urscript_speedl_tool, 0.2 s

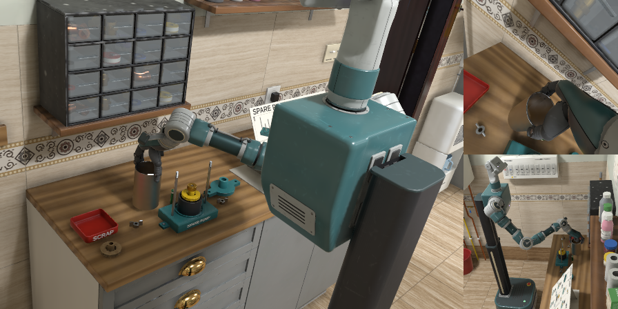R -134 742 1222, 0 100 1, -67 -1 74, 72, tips 16 4 125, 24 91 125, 6 91 125, -10 41 58, -21 40 52. Base. Camera 1721, 7 47 88, 99 -15 0

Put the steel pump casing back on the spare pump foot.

speedl(in_tool([-0.101, -0.010, -0.196, 0.00, 0.00, 0.00]), a=5)
rq_move(103)
set_thumb([0.000, 0.000, 0.000])
set_index([0.000, 0.000, 0.000])
set_middle([0.000, 0.000, 0.000])
set_ring([0.000, 0.004, -0.007])
set_little([0.000, 0.000, 0.000])
set_base([0.000, 0.000, 0.00])
